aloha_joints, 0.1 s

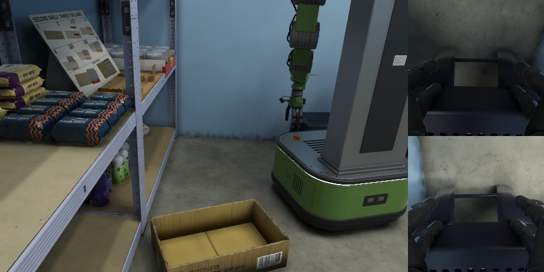R joints 20 -15 41 52 152 92 -36, 409 -320 199, 0 0 -100, -98 21 0, 100, tips 18 -58 147, 18 57 147, -18 58 147, -18 -58 147. L joints -31 16 18 39 154 87 -6, 469 -36 197, 0 1 -100, 98 -21 0, 100, tips 18 58 147, 18 -58 146, -18 -58 147, -18 58 147. Torso joints 267. Base. Camera -1055 862 817, 89 -23 -39, -24 -97 3
[-0.543, 0.287, 0.315, 0.672, 2.693, 1.520, -0.107, 0.79, 0.018, 0.058, 0.147, 0.018, -0.058, 0.146, -0.018, -0.058, 0.147, -0.018, 0.058, 0.147, 0.352, -0.265, 0.708, 0.905, 2.659, 1.607, -0.620, 0.79, 0.018, -0.058, 0.147, 0.018, 0.057, 0.147, -0.018, 0.058, 0.147, -0.018, -0.058, 0.147, 0.267, 0.000, 0.000, 0.000]

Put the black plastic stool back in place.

[-0.551, 0.244, 0.372, 0.717, 2.671, 1.588, -0.132, 0.79, 0.018, 0.058, 0.147, 0.018, -0.058, 0.146, -0.018, -0.058, 0.147, -0.018, 0.058, 0.147, 0.343, -0.299, 0.751, 0.938, 2.644, 1.662, -0.636, 0.79, 0.018, -0.058, 0.147, 0.018, 0.058, 0.147, -0.018, 0.058, 0.147, -0.018, -0.058, 0.147, 0.267, 0.000, 0.000, 0.000]
